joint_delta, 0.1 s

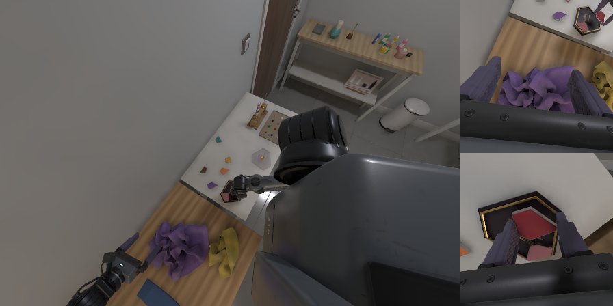R joints -43 5 -5 111 1 -68 -22, 151 -231 50, 0 0 -100, -48 88 0, 54. L joints 67 37 -92 83 -48 23 -145, 480 65 265, -15 -69 -71, -98 18 3, 94. Torso joints 630. Base. Camera 171 -60 961, 8 -41 -91, -98 -18 0

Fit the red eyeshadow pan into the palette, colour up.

R509502489477511514510495 B500500500
